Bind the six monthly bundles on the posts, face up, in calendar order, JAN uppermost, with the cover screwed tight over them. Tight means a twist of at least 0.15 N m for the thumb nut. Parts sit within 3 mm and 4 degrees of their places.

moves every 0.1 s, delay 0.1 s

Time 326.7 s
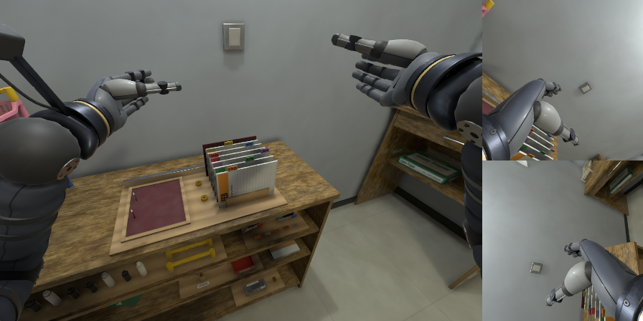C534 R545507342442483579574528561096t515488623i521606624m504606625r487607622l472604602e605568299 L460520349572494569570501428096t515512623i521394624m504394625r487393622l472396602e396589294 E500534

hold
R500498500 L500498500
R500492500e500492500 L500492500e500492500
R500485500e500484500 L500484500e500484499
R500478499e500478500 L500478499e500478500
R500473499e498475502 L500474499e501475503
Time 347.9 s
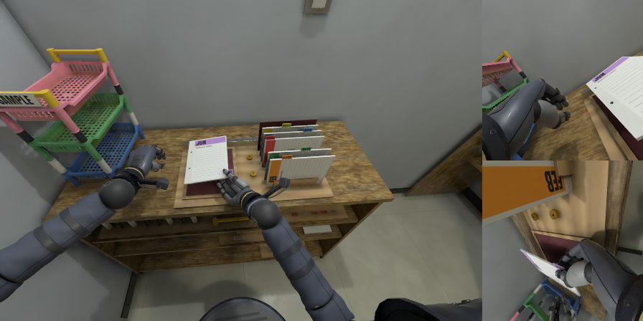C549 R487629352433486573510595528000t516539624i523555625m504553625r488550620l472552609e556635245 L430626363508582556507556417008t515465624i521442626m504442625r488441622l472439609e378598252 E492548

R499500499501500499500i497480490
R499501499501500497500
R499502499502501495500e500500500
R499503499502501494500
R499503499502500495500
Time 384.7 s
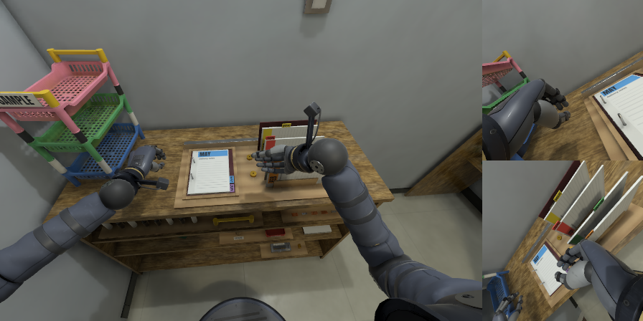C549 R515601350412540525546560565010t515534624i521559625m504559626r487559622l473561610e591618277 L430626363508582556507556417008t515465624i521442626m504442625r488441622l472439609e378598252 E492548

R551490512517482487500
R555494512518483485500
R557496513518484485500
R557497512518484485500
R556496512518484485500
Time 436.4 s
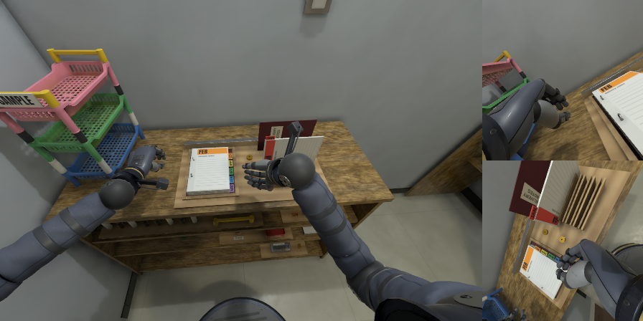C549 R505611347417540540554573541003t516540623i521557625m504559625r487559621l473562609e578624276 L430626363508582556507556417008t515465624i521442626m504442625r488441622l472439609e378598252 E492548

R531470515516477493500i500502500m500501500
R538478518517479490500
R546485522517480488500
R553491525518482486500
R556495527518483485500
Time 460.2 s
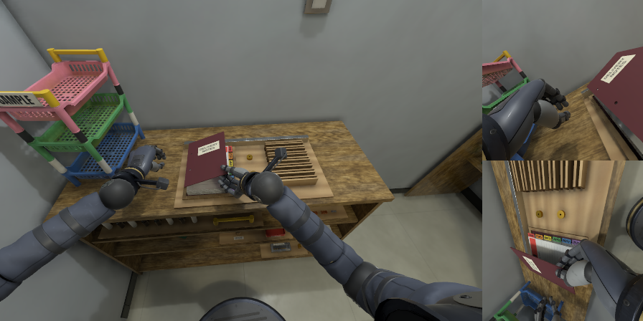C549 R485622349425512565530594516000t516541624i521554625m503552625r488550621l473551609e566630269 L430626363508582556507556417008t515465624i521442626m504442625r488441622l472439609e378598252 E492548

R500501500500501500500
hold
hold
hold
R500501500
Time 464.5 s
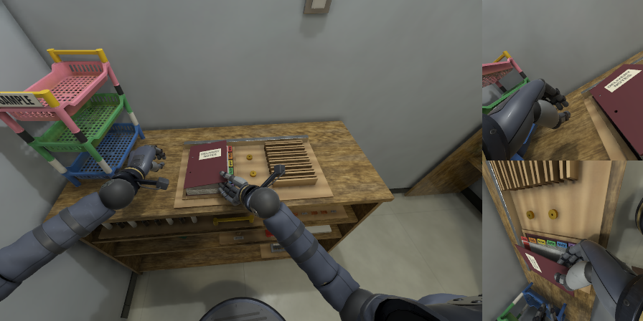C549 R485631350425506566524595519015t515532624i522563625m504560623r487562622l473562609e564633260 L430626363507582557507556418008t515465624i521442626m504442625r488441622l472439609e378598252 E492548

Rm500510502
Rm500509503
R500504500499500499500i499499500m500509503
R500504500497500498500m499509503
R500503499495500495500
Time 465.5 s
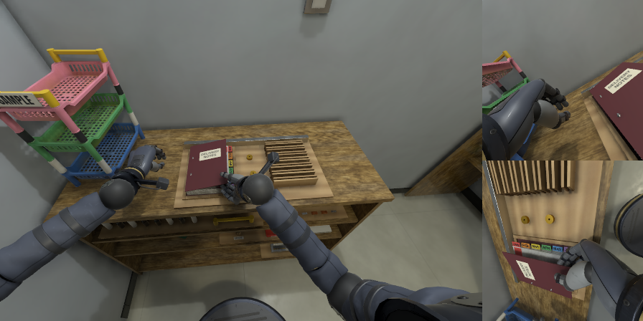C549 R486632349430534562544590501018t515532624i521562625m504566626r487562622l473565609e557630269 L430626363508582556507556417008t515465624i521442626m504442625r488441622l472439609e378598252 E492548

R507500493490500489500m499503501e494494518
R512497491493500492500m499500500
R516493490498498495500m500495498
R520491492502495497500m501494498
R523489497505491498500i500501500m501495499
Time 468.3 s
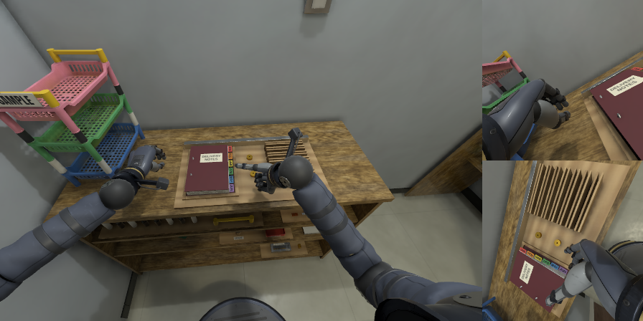C549 R506623348421543545557578525071t515488623i515604624m506544574r490540567l479539561e575626273 L430626363508582556507556417008t515465624i521442626m504442625r488441622l472439609e378598252 E492548

R500499502503497497500t500517501i499488501 L499500493
R501498505505494494500t500515501i500488501 L499500486
R501498508507490491500t500512500 L498500479
R500498510509485487500t500514500i500493499 L497500471
R500497512511483484500t500513500i500491499 L497501465
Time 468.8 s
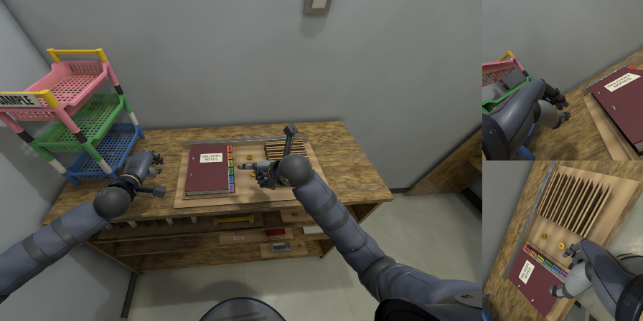C549 R506622351422549538562567542042t515510624i515589626m506544574r490540566l478539560e579623277 L429626354507582557507556418008t515465624i521442626m504442625r488441622l472439609e375596245 E492548

R500496513513481483500t500512500i500491500 L497501460e487487471
R500495513513481483500t500508500i500488500 L496501459e486483471
R501496513513481483500t500501500i500489500 L496501459e487481471
R500496513513481483500t500501500i500495500 L497502459500499500500e489481472
R500496513513481483500i500497500 L496501459e489476474
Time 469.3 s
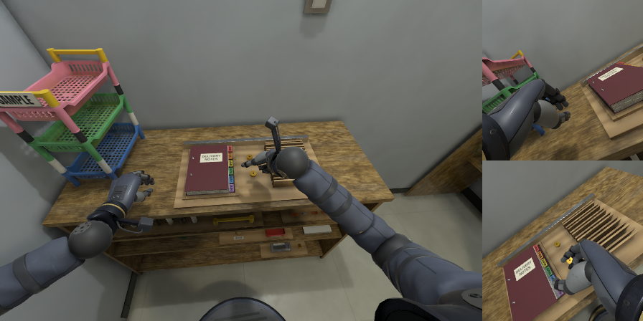C549 R506621358429566525557533575023t515520624i515573625m506544574r490540566l478539560e587615286 L427627332507582557507556418008t515465624i521442626m504442625r488441622l472439609e368588229 E492548

R500496513513481483500t501513498i501488498m500500498r500500498l501501498 L496501459
R499496513513481483500t500503499i500496499m500500501r500501500l501500500 L497501462
R499496513513481483500t501512497i501487497m500500498r500501498l500500498 L498502468
R499496513512481483500t500495501i500505501m500500501r500500501l500500501 L498501476
R500498513512480483500 L499500484
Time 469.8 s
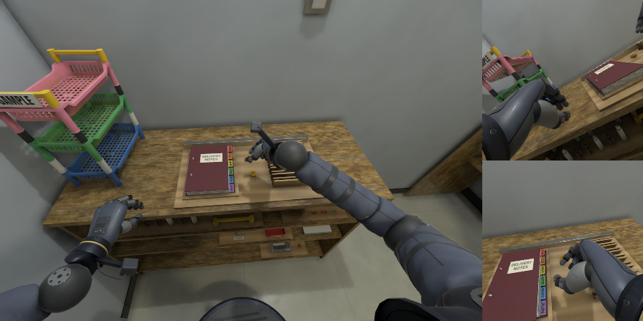C549 R506619365445581520530498595009t516530623i516563624m506543573r490541565l479539559e592607293 L426627314507582557507556418008t515465624i521442626m504442625r488441622l472439609e363575220 E492548

R500500513511479484500i499508502e512480512 L499500491
R500502514508477486500
R500504515506476487500 L500501499
R499507515504475488500
R500508515503474488500
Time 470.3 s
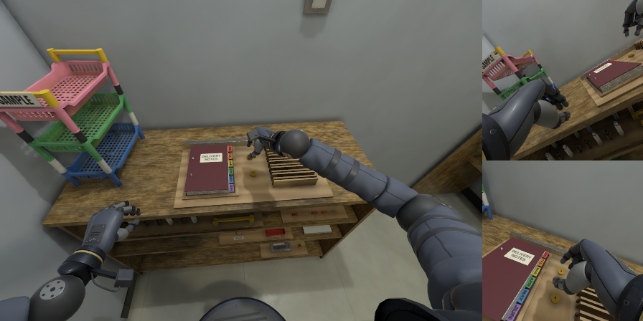C549 R506621372461591512485481597020t515523624i515571626m506543574r490540566l479539560e596596300 L426627311507582557507556418008t515465624i521442626m504442625r488441622l472439609e363572219 E492548

R500508516502474488500
R500508516502474488500
R499509515502474488500
R499509515503473488500
R498509515503473488500
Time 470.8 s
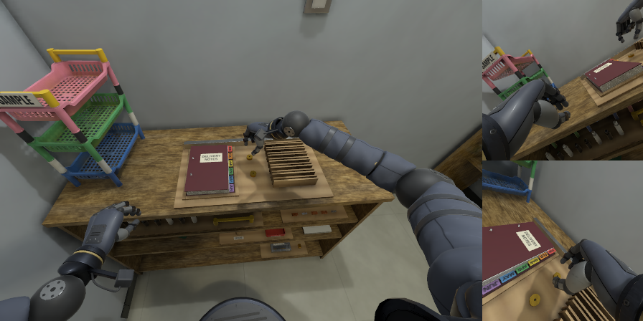C549 R507626380480598501438487577020t515523624i515571626m506543574r490540566l479539560e592585309 L426627311507582557507556418008t515465624i521442626m504442625r488441622l472439609e363572219 E492548

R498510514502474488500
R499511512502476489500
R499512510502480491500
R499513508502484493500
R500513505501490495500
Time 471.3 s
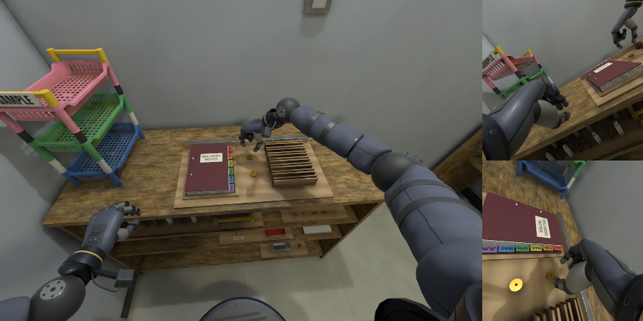C549 R507633387498600499411498546020t515523624i515571626m506543574r490540566l479539560e580582316 L426627311507582557507556418008t515465624i521442626m504442625r488441622l472439609e363572219 E492548

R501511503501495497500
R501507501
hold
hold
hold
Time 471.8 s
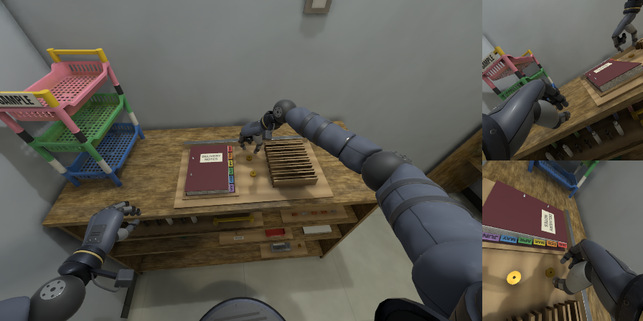C549 R507636387500600500409500542020t515523624i515571626m506543574r490540566l479539560e578583317 L426627311507582557507556418008t515465624i521442626m504442625r488441622l472439609e363572219 E492548

hold
hold
R499503498
R497507495
R497512495
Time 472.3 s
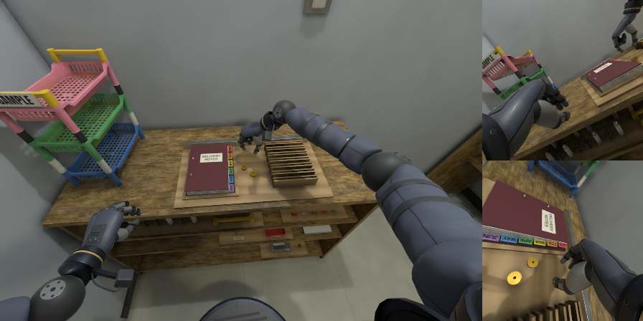C549 R506637387500600500409500542020t515523624i515571626m506543574r490540566l479539560e578584316 L426627311507582557507556418008t515465624i521442626m504442625r488441622l472439609e363572219 E492548

R499515497
R500517498
R500516499
R500513500
R500509500
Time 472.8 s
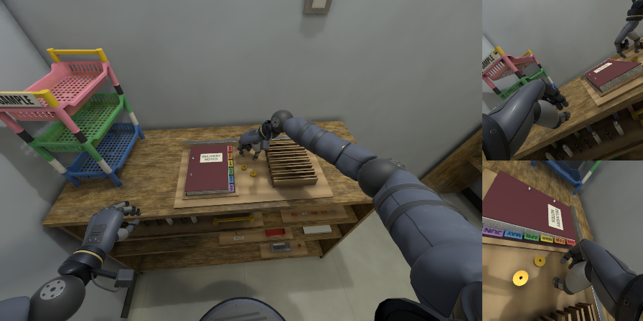C549 R506645386500600500409500542020t515523624i515571626m506543574r490540566l479539560e576588315 L426627311507582557507556418008t515465624i521442626m504442625r488441622l472439609e363572219 E492548

R500504500
hold
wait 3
R500496500
R500492500
R500485500
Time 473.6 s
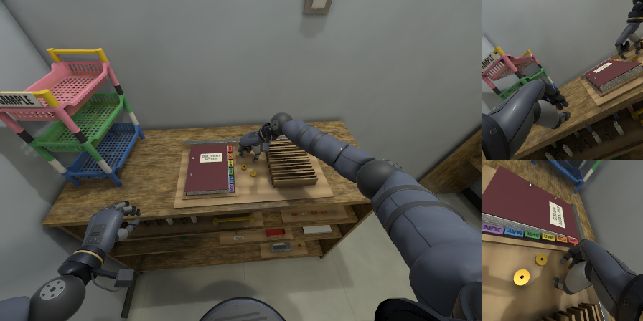C549 R506645386500600500409500542020t515523624i515571626m506543574r490540566l479539560e576588315 L426627311507582557507556418008t515465624i521442626m504442625r488441622l472439609e363572219 E492548

R500481500
R500481499500503500500e508489502
R499484497499506500500
R498489495500511501500
R497495493500514500500
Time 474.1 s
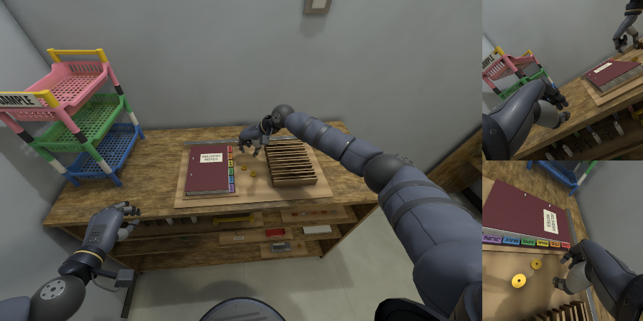C549 R506637385500600500412500548020t515523624i515571626m506543574r490540566l479539560e580584316 L426627311507582557507556418008t515465624i521442626m504442625r488441622l472439609e363572219 E492548

R497499491500516500500
R497499492500518500500
R497500491499518500500
R496500491499518500500
R496500492500518500500
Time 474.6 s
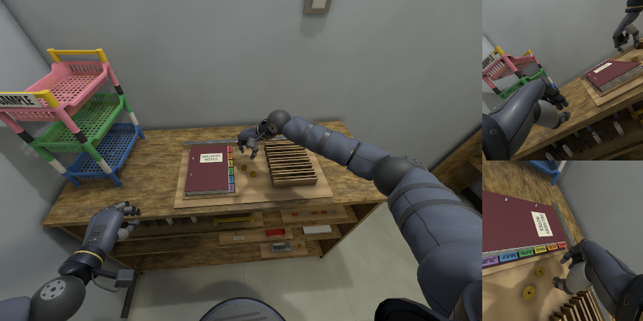C549 R504636380500600500434500575020t515523624i515571626m506543574r490540566l479539560e584585314 L426627311507582557507556418008t515465624i521442626m504442625r488441622l472439609e363572219 E492548

R496500492500519500500
R497500491500519500500
R497500492500518500500e496504500
R496500493500517500500e494503501
R496500493500515500500
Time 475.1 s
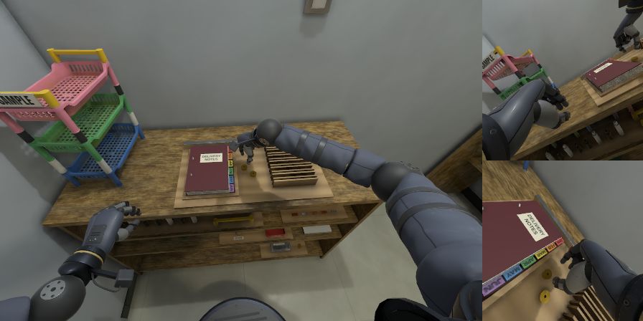C549 R502636376500600500459500591020t515523624i515571626m506543574r490540566l479539560e582587313 L426627311507582557507556418008t515465624i521442626m504442625r488441622l472439609e363572219 E492548

R497500494500511500500
R499500496500508500500
hold
hold
hold
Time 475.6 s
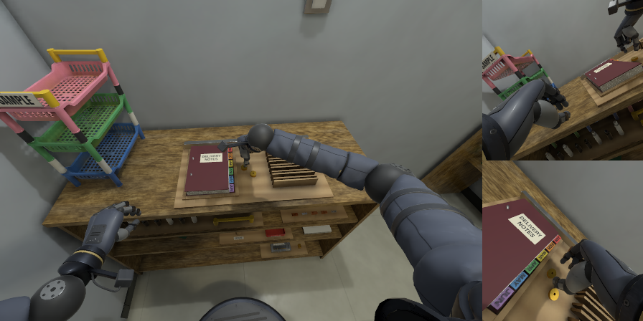C549 R501636374500600500474500597020t515523624i515571626m506543574r490540566l479539560e580589313 L426627311507582557507556418008t515465624i521442626m504442625r488441622l472439609e363572219 E492548

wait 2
R500503500
R500508500
R500514500
R500516500
R500517499
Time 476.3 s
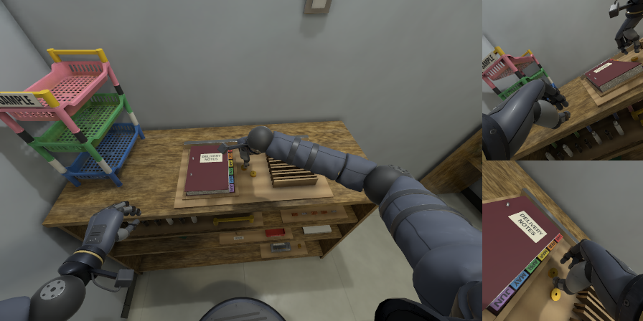C549 R501641374500600500474500596020t515523624i515571626m506543574r490540566l479539560e580591312 L426627311507582557507556418008t515465624i521442626m504442625r488441622l472439609e363572219 E492548

R501515499
R500511500
R500508500
hold
hold
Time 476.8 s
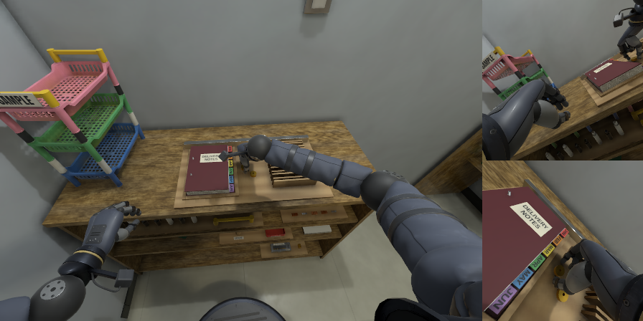C549 R501646374500600500474500597020t515523624i515571626m506543574r490540566l479539560e579594311 L426627311507582557507556418008t515465624i521442626m504442625r488441622l472439609e363572219 E492548

hold
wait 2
Rt500506500i500493500
hold
Ri500493500
Rt500505500i501493500
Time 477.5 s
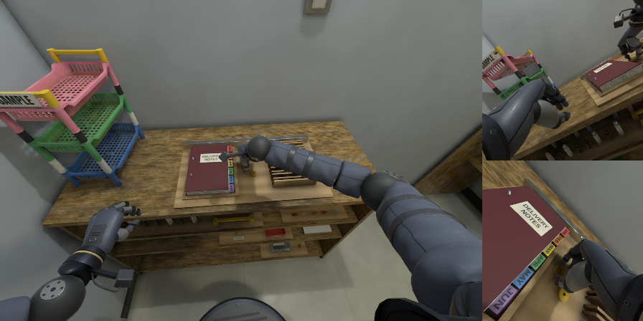C549 R501646374500600500474500597012t515528624i515565626m506543574r490540566l479539560e579594311 L426627311507582557507556418008t515465624i521442626m504442625r488441622l472439609e363572219 E492548

Rt500501500i500496499
Rt500506498i501492497m500500499r500500499l500500499
Rt501512496i502488495m500500497r500500497l500500497
Rt501516495i502486495l501500497
Ri502487496m500500497r500500497
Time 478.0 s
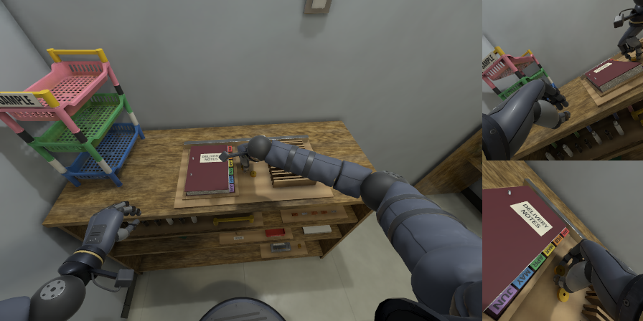C549 R501646374500600500474500597010t515528624i516562625m506544572r490540563l479539557e579594311 L426627311507582557507556418008t515465624i521442626m504442625r488441622l472439609e363572219 E492548

R500500500m500500497r500500497l501501498
Rm500500497l500500498
Rt501514496m500500497r500500497l500500498
Rm500500497r500500497l500500498
R500497500
R500492500m500500497r500501498l500501498
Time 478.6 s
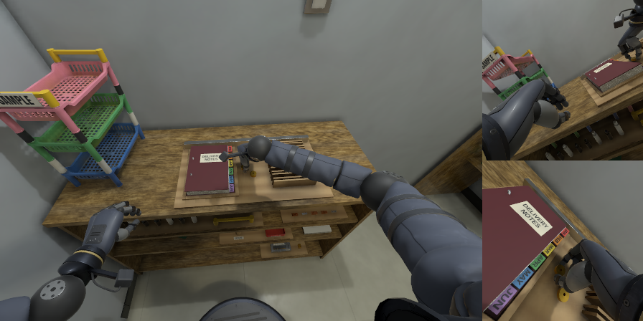C549 R501646374500600500474500597010t515529624i515563625m507544567r490540559l479540554e579593311 L426627311507582557507556418008t515465624i521442626m504442625r488441622l472439609e363572219 E492548

R500484500
R500475500
R497470500500498500500m500501498r499501498l500501498e502485508
R492469501500495500500
R485474501500492500500
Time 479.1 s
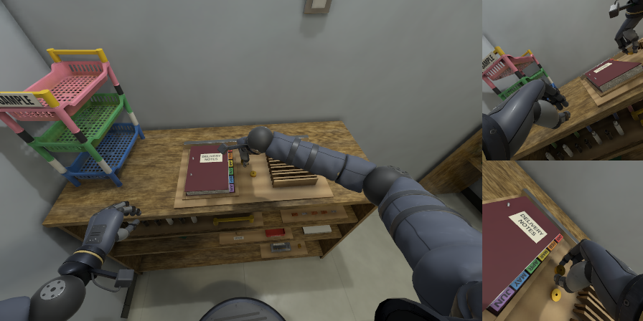C549 R500635374500600500472500596010t515529624i515563625m507544564r490541557l478541552e580588314 L426627311507582557507556418008t515465624i521442626m504442625r488441622l472439609e363572219 E492548

R477481502500488500500r500502499
R472488503500484499500
R468492503500482500500
R466495504500481500500
R465496504500481500500
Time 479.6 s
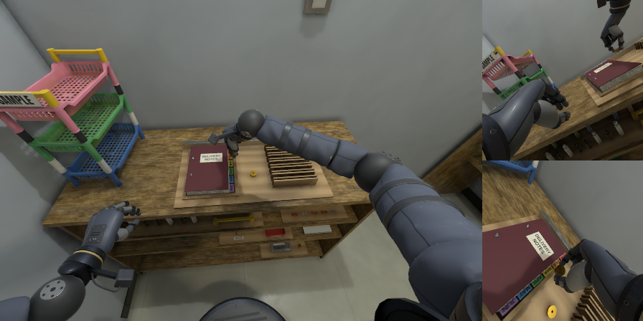C549 R487627376500600500448500585010t515529624i515563625m507545563r490543556l478542551e570584319 L426627311507582557507556418008t515465624i521442626m504442625r488441622l472439609e363572219 E492548

R465496503500481500500
R466496503500481501500
R466496503500481501500
R466496503500481500500
R467497503501482500500
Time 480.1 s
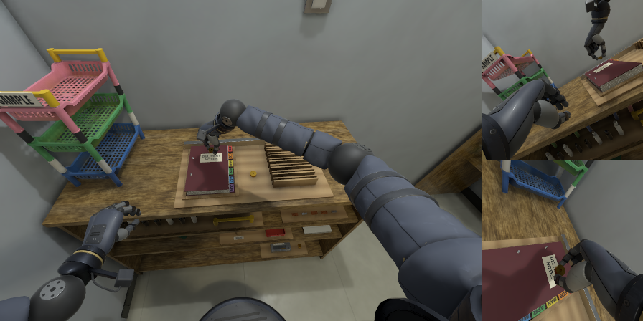C549 R468625377500600499421501561010t515529624i515563625m507545563r490543556l478542551e553580322 L426627311507582557507556418008t515465624i521442626m504442625r488441622l472439609e363572219 E492548

R469499503501485501500
R474502503500489500500
R479503502500493500500
R485504501500496500500e481494498
R491504501e489494499
